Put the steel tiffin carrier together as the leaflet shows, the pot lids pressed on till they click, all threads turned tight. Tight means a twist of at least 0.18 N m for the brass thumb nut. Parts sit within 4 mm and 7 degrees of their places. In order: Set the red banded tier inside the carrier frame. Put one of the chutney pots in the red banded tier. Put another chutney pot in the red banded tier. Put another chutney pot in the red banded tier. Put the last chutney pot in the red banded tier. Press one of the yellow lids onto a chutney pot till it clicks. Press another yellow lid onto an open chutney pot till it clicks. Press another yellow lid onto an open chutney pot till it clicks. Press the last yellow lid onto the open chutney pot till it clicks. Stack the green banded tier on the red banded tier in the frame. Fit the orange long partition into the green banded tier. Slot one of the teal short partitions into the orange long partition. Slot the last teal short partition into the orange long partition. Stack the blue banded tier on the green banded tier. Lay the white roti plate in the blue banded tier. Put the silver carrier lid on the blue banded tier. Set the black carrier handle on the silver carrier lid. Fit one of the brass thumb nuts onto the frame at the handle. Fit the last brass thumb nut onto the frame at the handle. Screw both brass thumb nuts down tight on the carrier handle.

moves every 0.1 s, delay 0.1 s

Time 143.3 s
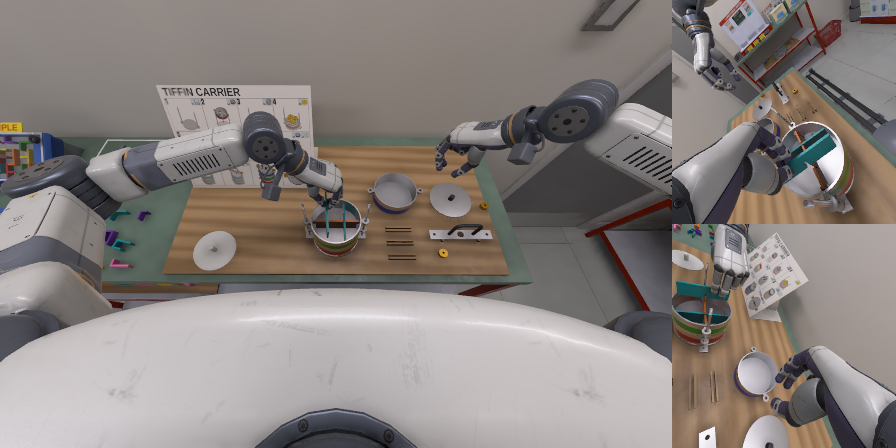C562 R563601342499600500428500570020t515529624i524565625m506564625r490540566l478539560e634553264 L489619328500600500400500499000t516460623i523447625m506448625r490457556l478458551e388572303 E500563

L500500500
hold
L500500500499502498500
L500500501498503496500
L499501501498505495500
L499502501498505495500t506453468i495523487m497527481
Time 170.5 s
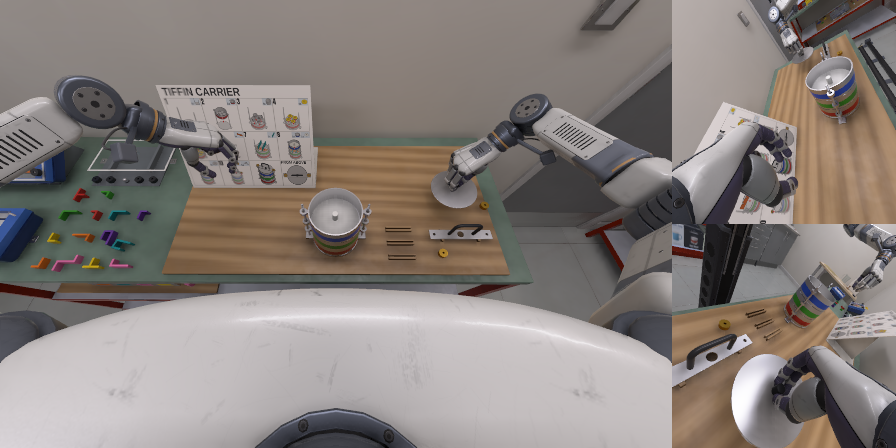C562 R583630353500600500406500465006t515535624i524560625m506553625r491540558l479540553e620565289 L428601340501600499412500453028t515475624i524432625m506431625r490460566l478460559e358553264 E500563

R452464484499485501500m499494497r500501499l500501499
R450467484499485501500e492493513
R448471483500484500500e489492517
R447473482500483500500m500496498r500502499l500501499e485493521
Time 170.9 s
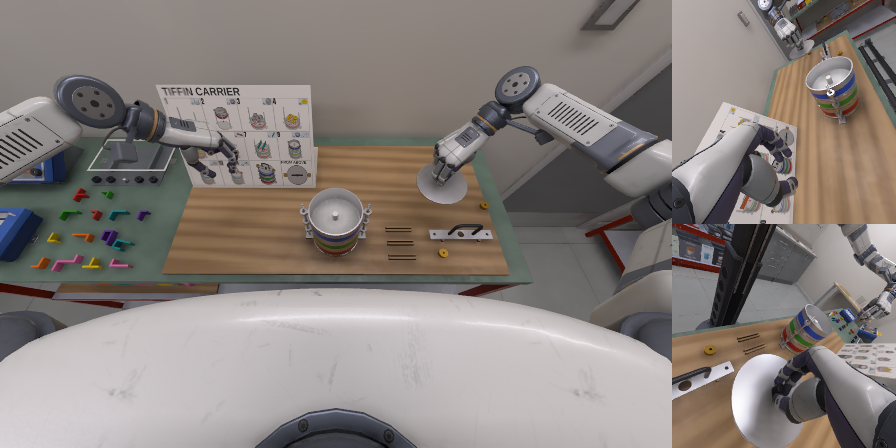C562 R562614346500600500416500446005t515536624i524560625m506551624r490541557l478541551e618561293 L428601340501600499412500453028t515475624i524432625m506431625r490460566l478460559e358553264 E500563

R446475481500483500500e482497522
R446477481499483501500e478499524
R445480481499483501500e473497528
R444481482499483501500
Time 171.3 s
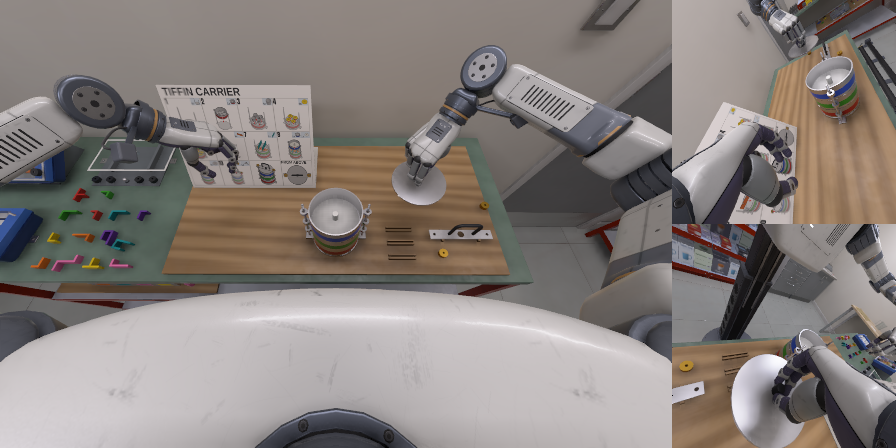C562 R542605339500600500431500428005t516536624i524560625m506551624r490543556l478542550e610560303 L428601340501600499412500453028t515475624i524432625m506431625r490460566l478460559e358553264 E500563

R443483481500482500500
R443485480500482500500
R442488480500482500500e456497529
R442491480500482500500e451497528
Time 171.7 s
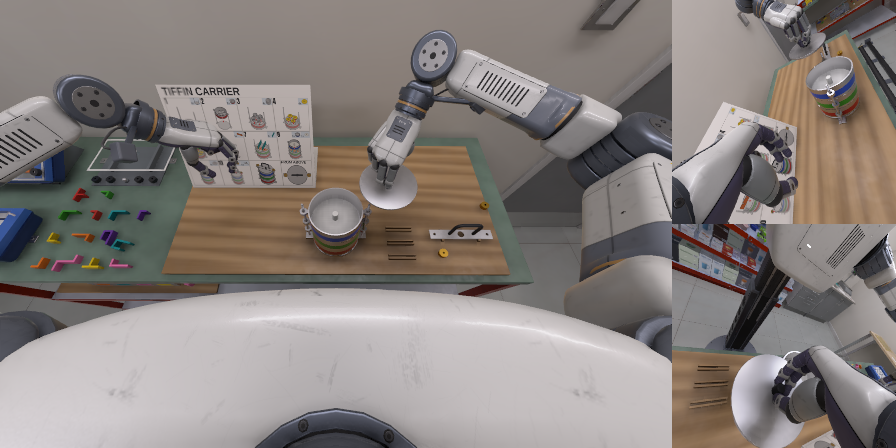C562 R520599331500600500450500414005t516536624i524560625m506551624r490543556l478542550e594559314 L428601340501600499412500453028t515475624i524432625m506431625r490460566l478460559e358553264 E500563

R445495482500483500500t499513496i498490497m500498499e448499525
R449501483500484501500e452503519
R460509487500487501500e460505513
R475518491500492501500e473508507
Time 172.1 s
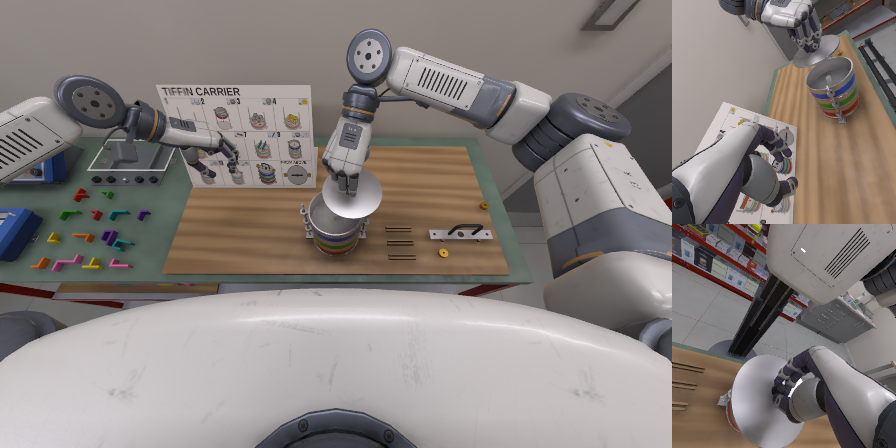C562 R499598324500600500470500404005t515536624i524560626m506551624r490543556l478542550e576559322 L428601340501600499412500453028t515475624i524432625m506431625r490460566l478460559e358553264 E500563

R489524496500496500500e488512501
R497525498e497514498
R500520500e500510498
R501511500e500505499
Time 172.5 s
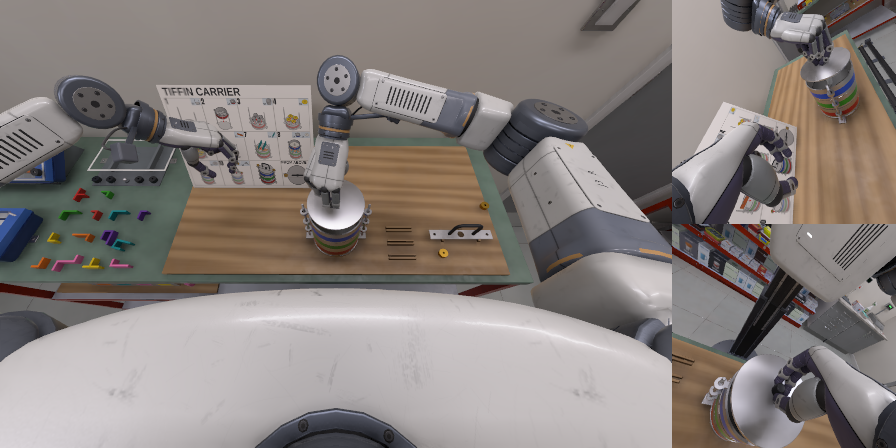C562 R494607323500600500476500403005t515536624i524560626m506551624r490543556l478542550e572564322 L428601340501600499412500453028t515475624i524432625m506431625r490460566l478460559e358553264 E500563

Re500500500
hold
hold
R500500500498500500500
